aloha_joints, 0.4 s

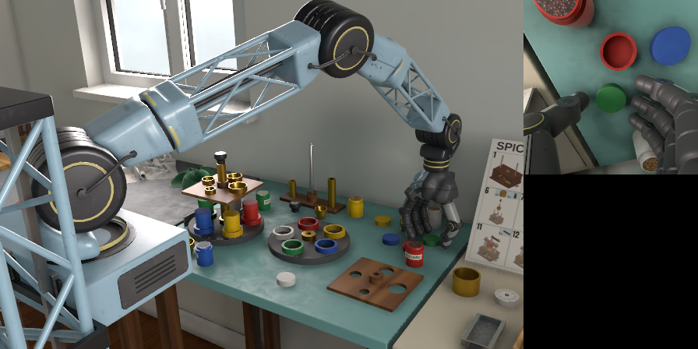R joints 26 67 16 65 -19 51 -78, 870 -259 26, 0 0 -100, 34 94 0, 58, tips 0 -42 176, 30 40 178, 0 39 178, -30 39 178. Torso joints 568. Camera -401 -733 713, 73 58 -36, 61 -79 -5
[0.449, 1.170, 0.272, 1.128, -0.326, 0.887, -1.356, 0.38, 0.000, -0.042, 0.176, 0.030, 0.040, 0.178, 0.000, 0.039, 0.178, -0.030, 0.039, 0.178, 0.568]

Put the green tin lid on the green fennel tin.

[0.448, 1.178, 0.271, 1.124, -0.327, 0.882, -1.356, 0.27, 0.000, -0.030, 0.175, 0.030, 0.031, 0.177, 0.000, 0.031, 0.177, -0.030, 0.029, 0.178, 0.568]
